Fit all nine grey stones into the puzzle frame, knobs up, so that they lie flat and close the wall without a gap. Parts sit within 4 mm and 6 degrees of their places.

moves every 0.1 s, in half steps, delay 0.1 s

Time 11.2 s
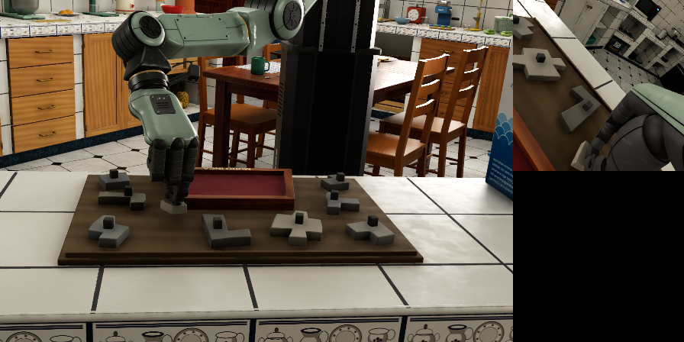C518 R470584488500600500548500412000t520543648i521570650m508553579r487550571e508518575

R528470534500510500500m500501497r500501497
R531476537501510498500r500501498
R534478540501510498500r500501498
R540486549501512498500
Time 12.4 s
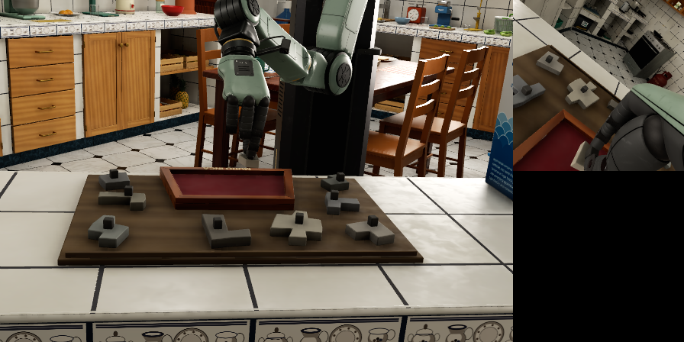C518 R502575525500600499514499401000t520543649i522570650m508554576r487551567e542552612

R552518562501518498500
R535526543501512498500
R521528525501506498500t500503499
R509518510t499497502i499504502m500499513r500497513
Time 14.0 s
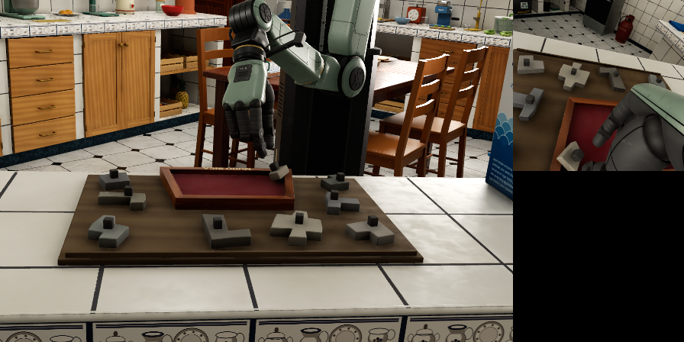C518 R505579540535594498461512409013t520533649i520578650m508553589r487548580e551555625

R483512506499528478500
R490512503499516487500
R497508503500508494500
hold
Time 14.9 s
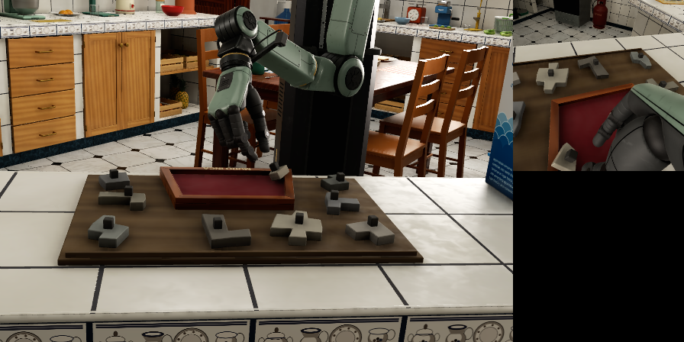C518 R504581541545589491450518415012t520534649i521578650m508553589r487548580e551555626

R535520485t500505500i501494500
R522516491t500504500i500495500
R512512496t500504500i500495500
R505508498t499504500i500494500
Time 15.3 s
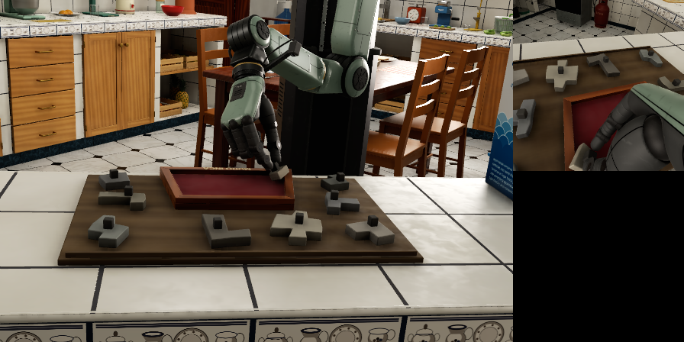C518 R510585538545589492450518415003t520540649i521571650m508553589r487548580e555556628

Rt500501499i500498499
R500502500t500505498i501495498m500500499r500500499
Rt501509497i501492497m500499496r500500496
Rt501511497i501490497
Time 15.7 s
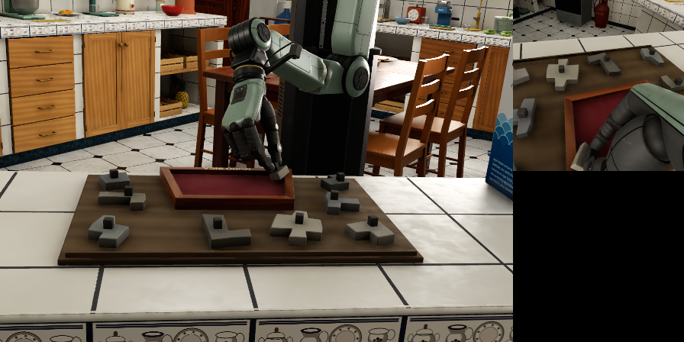C518 R510586538545589492450518415001t519541648i522569650m508553588r487548579e555556628

Rm500500496r500500496
Rm500500496r500500497
Rt501509498m500500496r500500497
R502494501i501491497m500500496r500500497
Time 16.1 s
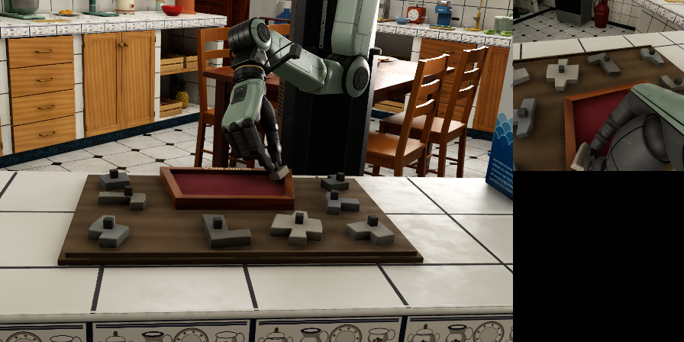C518 R510586538545589491450518415000t519541648i522569650m508552584r487548574e555556628

R502486501t501508498i501492497m500500496r500501497
R500474500m500500496r500501497
R498466499m500500496r500501497
R500462500499496504500i501493498m500501497r500501497
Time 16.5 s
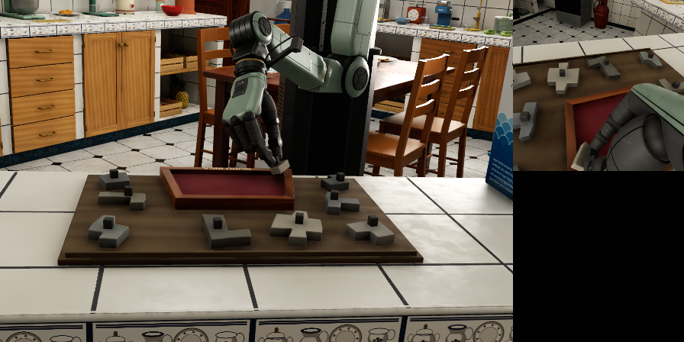C518 R510582538545589491450517415000t519541649i522569650m508552579r487549571e555556628

R503462499499492508500t501507498
R505474498503480516500m500501499r500502498
R507488498502468524500
R509496499498458533500
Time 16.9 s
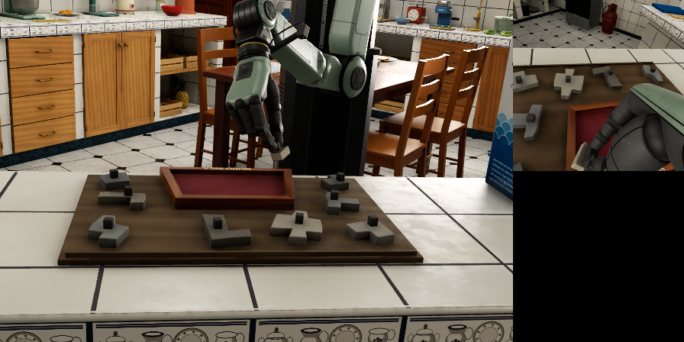C518 R511575538537593496458513410001t519542648i521569650m508554576r486551568e553556625

R513498500496450541500
R512504502492452538500
R509514503491460531500
R508522503492472521500
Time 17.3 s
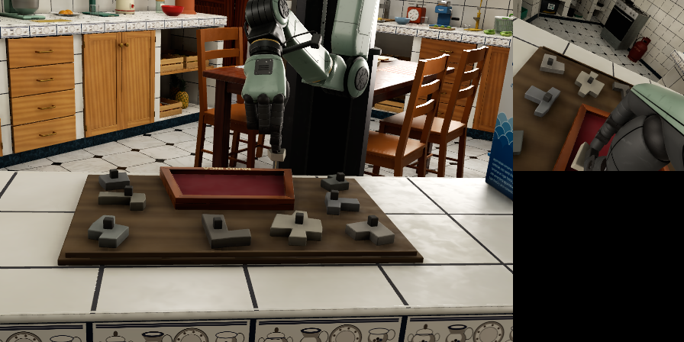C518 R512576538509600501490502401001t520542648i521569650m508554576r487552567e555556626

R504526501495482513500
R499520502
R499508502499498502500
R500500500
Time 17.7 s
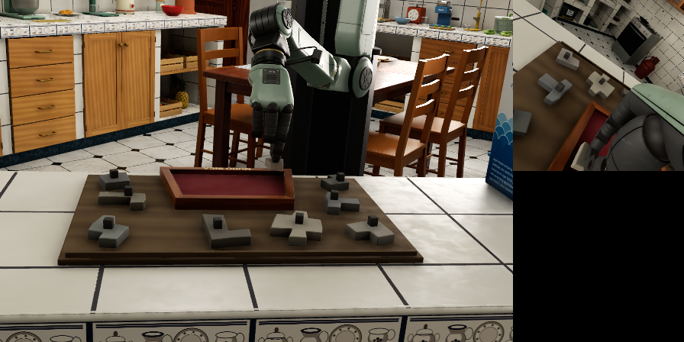C518 R512581538500600499502499400001t520541648i521569650m508554576r487552567e558556630

hold
hold
R500504500
R500508500
R501510503
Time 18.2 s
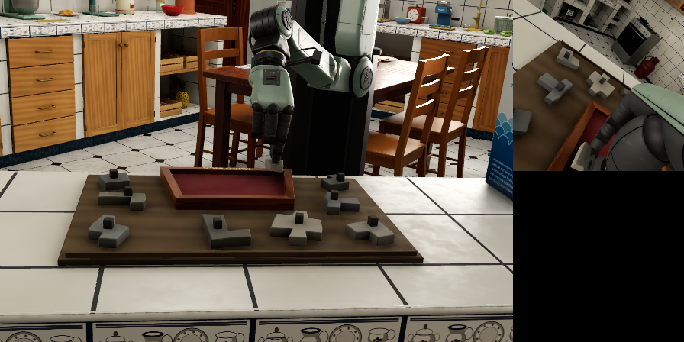C518 R512581538500600498502498400001t520542648i521569650m508554576r487552567e558556630

R501510503
R499508502
R500506500
R502506501
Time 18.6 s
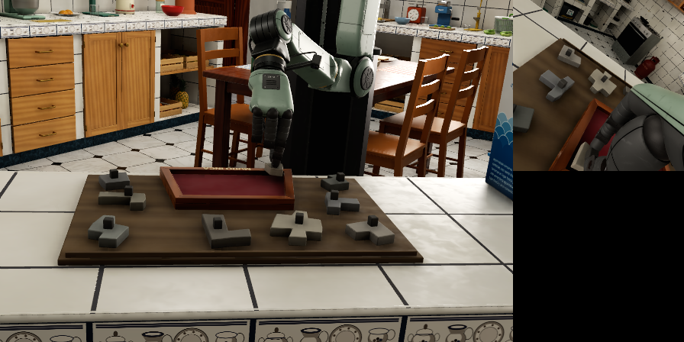C518 R512583539500600498502498400001t520542648i521569650m508554576r487552567e559556631

R503508503
R504508506
R504508506
R503506503
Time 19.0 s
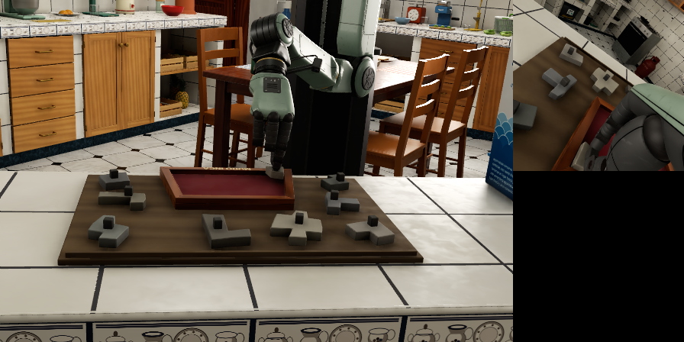C518 R513585540500600498502498400001t520542648i521569650m508554576r487552567e560556633

R500506500
hold
hold
Rt502507498
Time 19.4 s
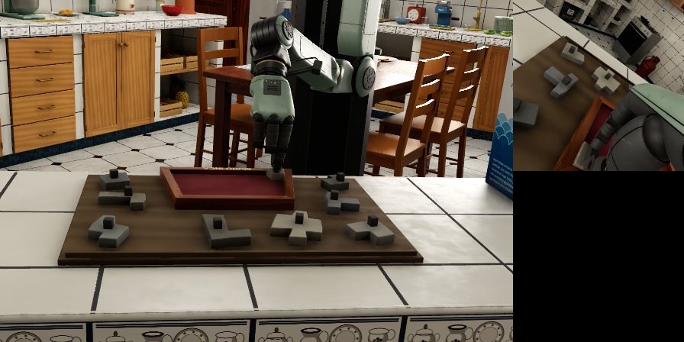C518 R513586540500600498502498400002t519541649i522570650m508554576r487552567e560556633

R500502500t501503499i501497499
Rt499500500i500501500
Rt500499500
R500500500
R500492500t500499500i499501500
R503482499t500498500i499502500
R511474500t500495500i499506500m500500501r500499501
R522472499501498498500t500493500i499509500m500498504r500498506
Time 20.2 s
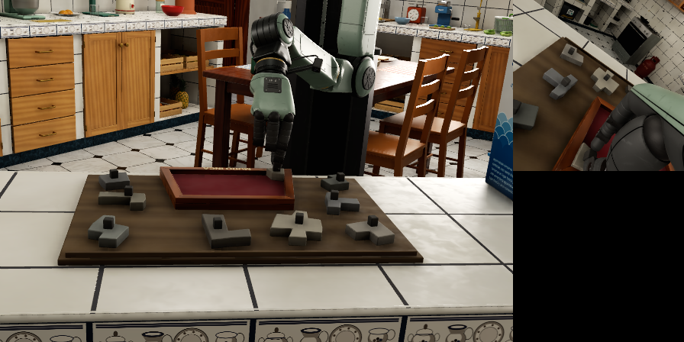C518 R513584539500600498502498400004t519539649i521571650m508554576r487552567e560556632

R541478498500494500500t500495500i499507500m500499509
R563484498500490500500m500499506r500500508
R584490499502486501500r500499506
R596496499503486499500m499500503r500499506
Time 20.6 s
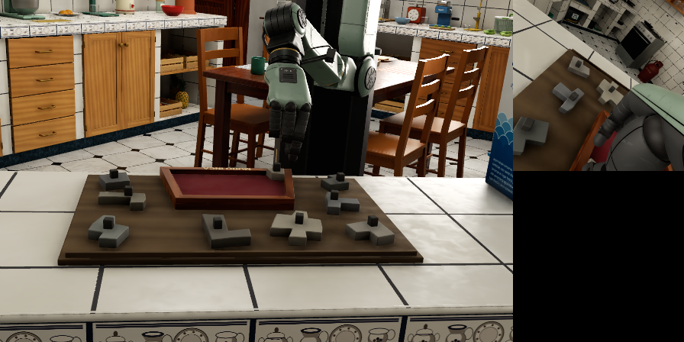C518 R522579539500600498506498400013t519533649i520579650m508552583r487550574e561556634

R590502499501488498500
R571508498500488500500
R548510498m500500503
R528512500501496498500
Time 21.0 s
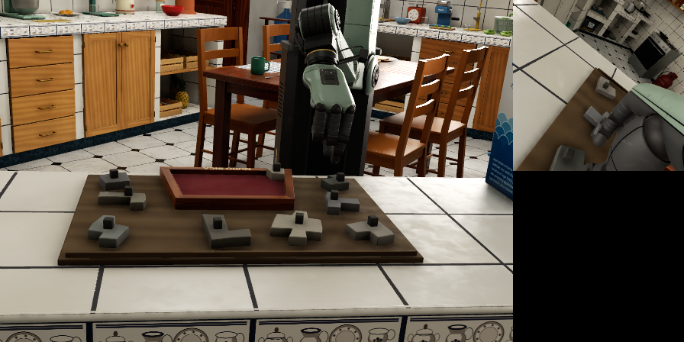C518 R541579539499600500516500401014t519533649i520580650m508552586r487549579e564556640

R513508500m500500503
Rm500501502
hold
hold
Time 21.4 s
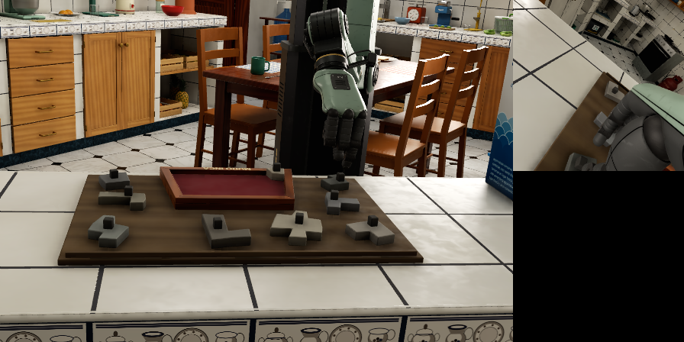C518 R545581539500600500517500402014t519533649i520580650m508552589r487549579e564556642

R501520498t500503500i500495500
R501538498t500505500i501494500
R500534500i501493500
R499522502t500504500i501493500
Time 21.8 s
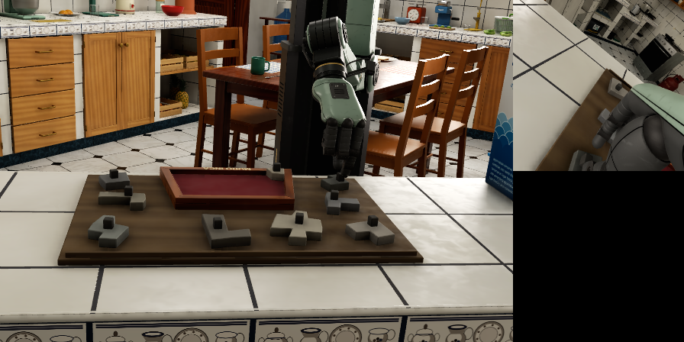C518 R545586539500600500517500402009t519536649i521575651m508553590r487549579e565556643

R500514500t500504500i501494500
R500508500t500499500i501494500
R498504499i501494500
Rt500503499i500496498
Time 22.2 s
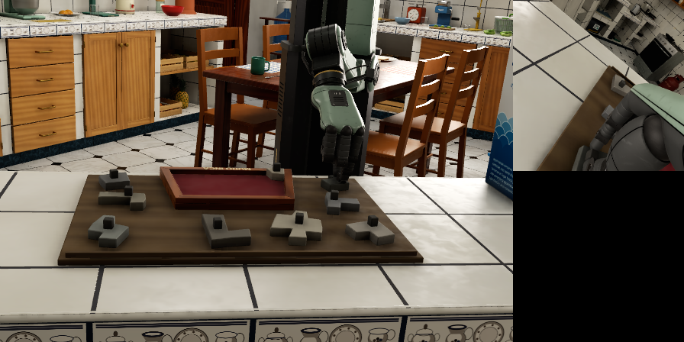C518 R545589539500600500517500402004t519537649i522568651m508553590r487549579e565556644

Rt501508498i501493497m500500497r500500498
Rt501513497i501491496m500500496r500500496
Rt501511497
Rm500500496r500500497
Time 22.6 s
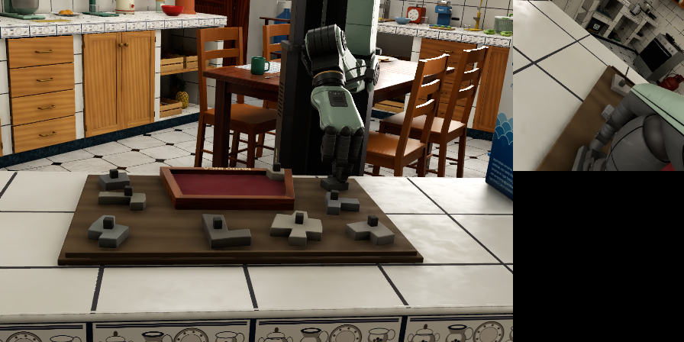C518 R545589539500600500517500402002t519539648i522568650m508553586r487549577e565556644

Rm500500496r500500497
R502492501t501509498i502491497m500500496r500500497
R500482500t501508498i501492497m500500496r500500497
R489468494500506500500m500500496r500501497
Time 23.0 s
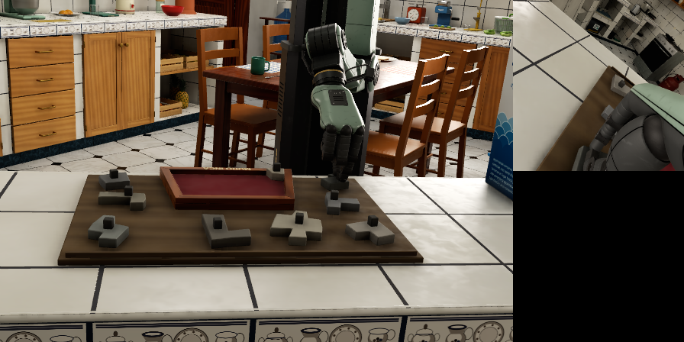C518 R545588539500600500517500402002t519539648i522568650m508553582r487549573e565556644

R476458489500516500500r500501497
R458456480500530500500i501493498m500500497r500501497
R436458470500546500500t501507498m500501497r500501497
R412466461499562502500
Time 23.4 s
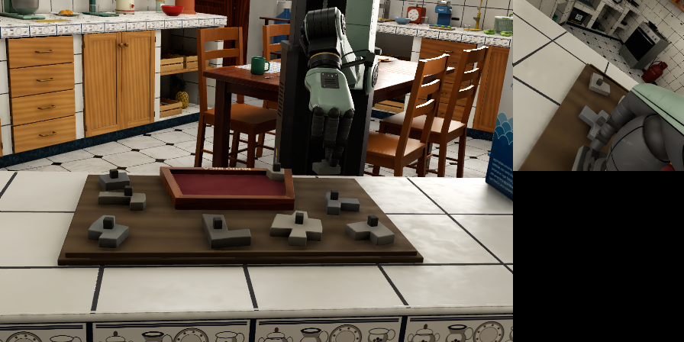C518 R538579535500600500500500400002t519539648i522568650m508553578r487550569e564556640

R396476453501572503500r500502498
R390488451501576503500
R389496448500578504500
R387500448500580504500
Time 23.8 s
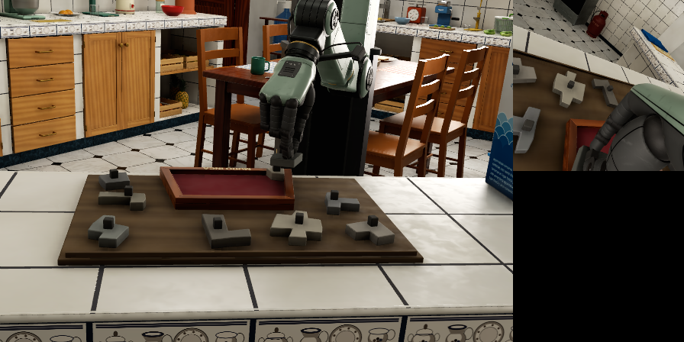C518 R514575526500600501447501415003t519539648i522568650m508554576r487552567e558556626

R389500448500580504500
R393498450500576504500
R398498452502572505500
R411506459502564505500
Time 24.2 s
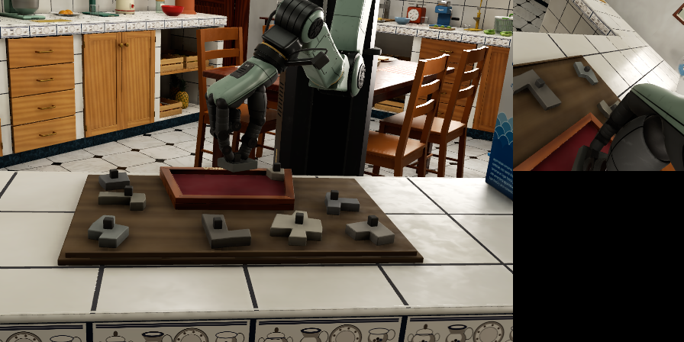C518 R487575513499600502406500466003t519539648i522568650m508554576r487552567e546549600

R425514466500554504500
R447520476501538503500
R467524486501524503500
R483518494501512503500
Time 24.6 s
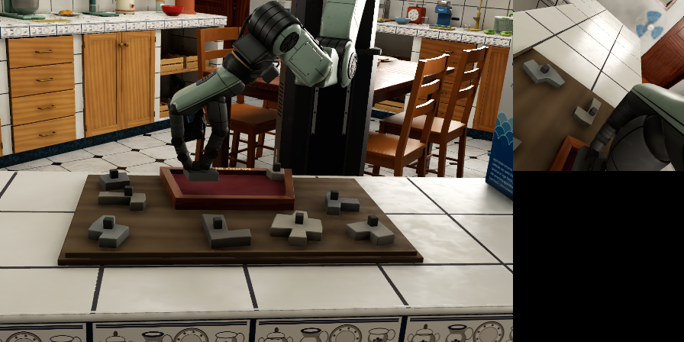C518 R475579508499600503400499494003t519539648i522568650m508554576r487552567e541543589

R496506499499504502500
hold
hold
R500500500
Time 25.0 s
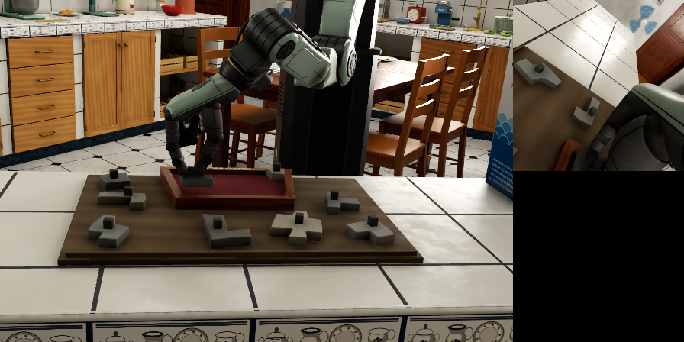C518 R474580508498600503400498498003t519539648i522568650m508554576r487552567e540542587

R500504500501500498500
R500508500501498496500
R500510500
R502510501
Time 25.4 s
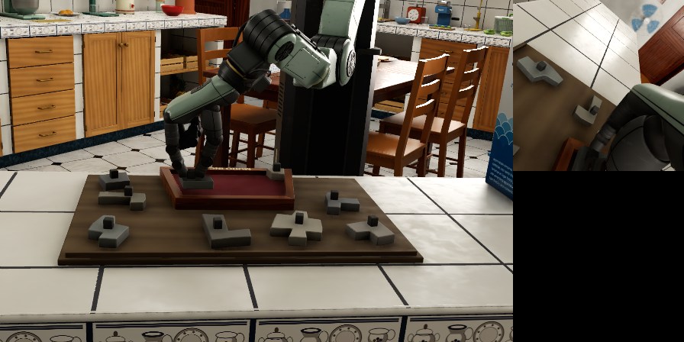C518 R474582507500600504400500497003t519539648i522568650m508554576r487552567e540542587

R502510501501500498500
R500510500
R498508499
R499508497
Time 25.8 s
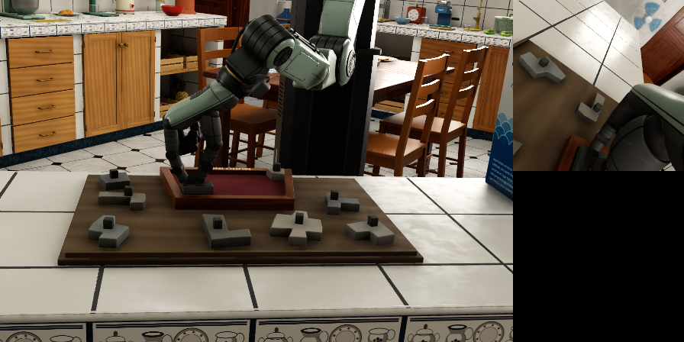C518 R474584507501600504400501497003t519539648i522568650m508554576r487552567e540542587

R500508496
R498508495
R499506497
R500504500
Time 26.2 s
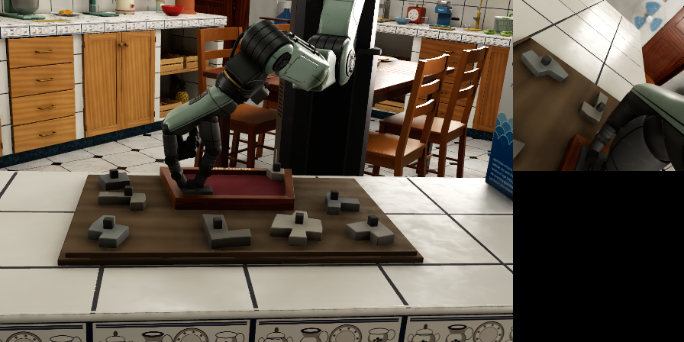C518 R474586507501600504400501497003t519539648i522567650m508554576r487552567e539542587

hold
hold
R500504500t500505499i500497499
R500506500t500501500i500499500
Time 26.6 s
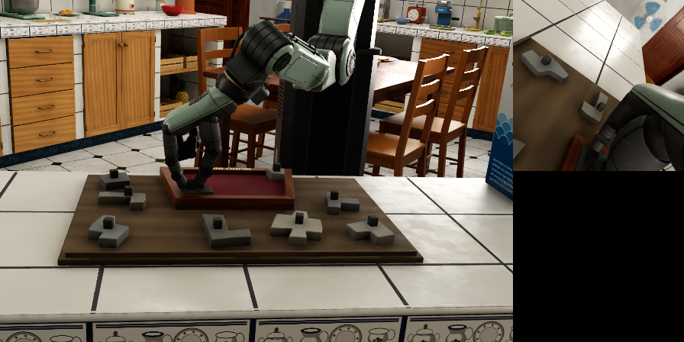C518 R474586507501600504400501497003t519539648i522567650m508554576r487552567e539542587

R500504500t500499500i500501500
R498502499
R498494499t501499500i500501500
R499484497t501499500i500502500
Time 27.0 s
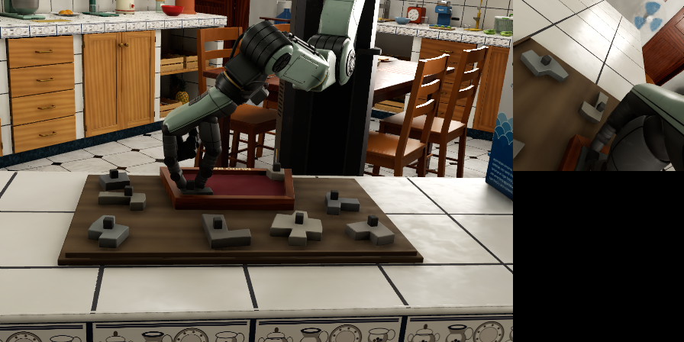C518 R474586507501600504400501497005t519537649i522568650m508554576r487552567e539542587

R495476492496500500500t500496500i499505500
R487472483494502500500t501492500i499510500m500498504r500498505
R476476466487506500500t501494500m500499504r500496508
R464484446480508501500t500498500i499506500m500499509r500497509
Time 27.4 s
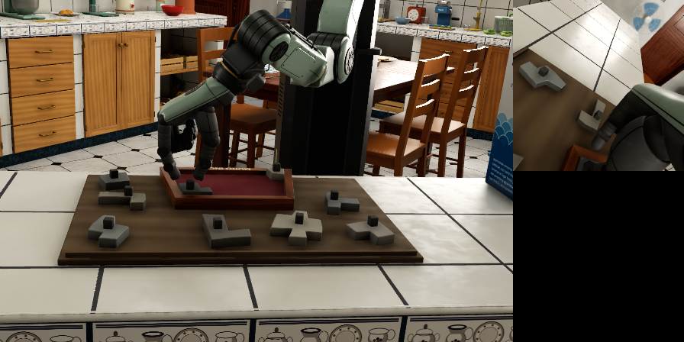C518 R472581504501600500400501498013t519532649i521575650m508553578r487551569e538541585

R452488429476512502500t500502500m500501506r500499507
R441488417470514502500t500503500m500500504r500500505
R438494413467514503500m500500503
R441502417469514503500m500500503
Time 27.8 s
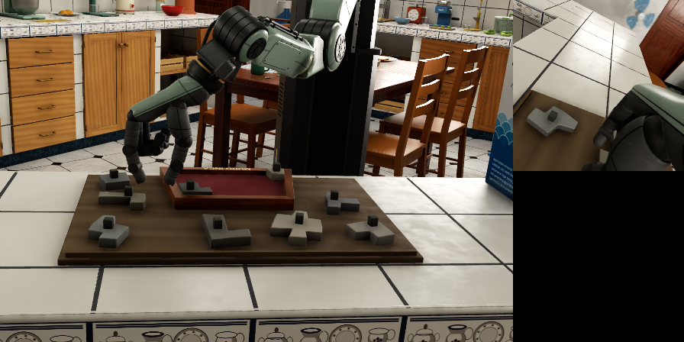C518 R458579484499598478400501509014t520533649i520579650m508553585r487549579e530531574

R450506426471512504500r500500501
R461508439477510504500m500500503
R473510458483508505500
R482510474489504502500
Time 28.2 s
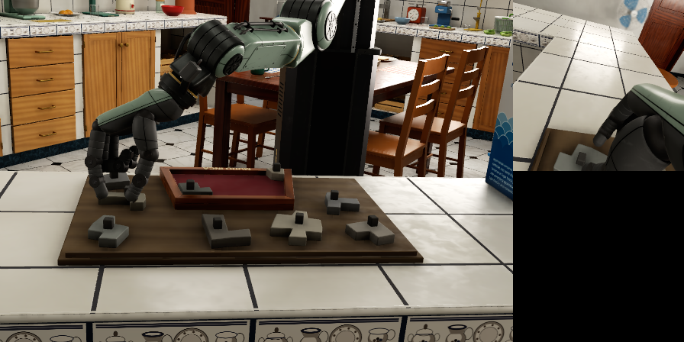C518 R449580470495593463401501516014t520533649i520579650m508552588r487549580e525522567

R492508488493502502500
hold
hold
hold
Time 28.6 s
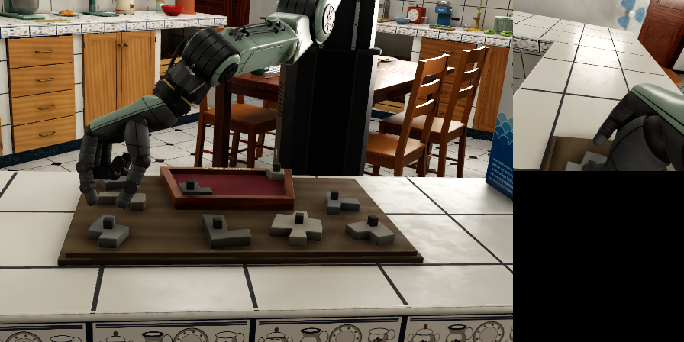C518 R448581468493591460402500517014t520533649i520579650m508552589r487549580e523518564

R500520500t500501500i500498500
R500538500t500505500i501495500
R500534500i501495500
R500522500t500504500i501494500
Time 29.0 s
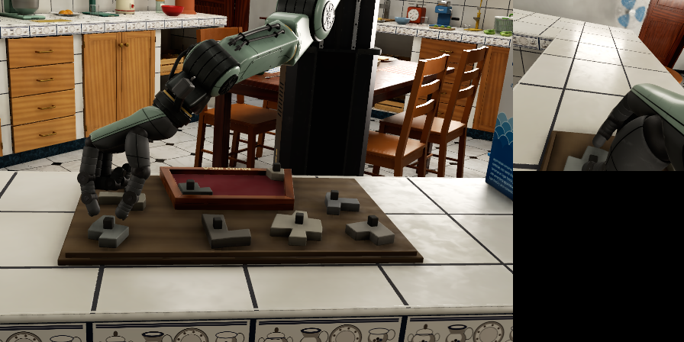C518 R448587468493591460402500517008t520537649i521575650m508552589r487549580e522516563

R499514502t499504500i500495500
R499508502t499504500i500495500
Rt500504500i501495500
R500502500t500499500i501494500
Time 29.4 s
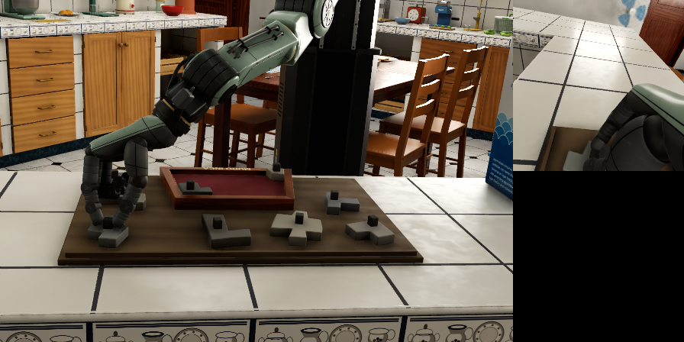C518 R447589468493591460402500517003t519539649i521571650m508552589r487549580e522515562

Rt500503499i500497499
Rt501507498i501494497m500500498r500500498
Rt501512497i501491496m500499496r500500496
hold
